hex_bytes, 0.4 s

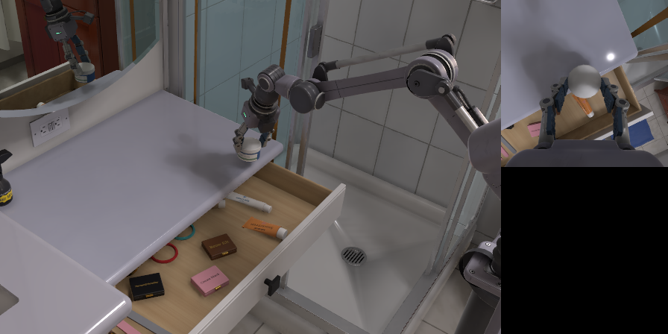R 58 859 1257, -13 94 31, 91 -1 41, 57. Camera 1057, 4 60 80, 100 -7 0

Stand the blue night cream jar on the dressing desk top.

9A554899A8447F87198E7
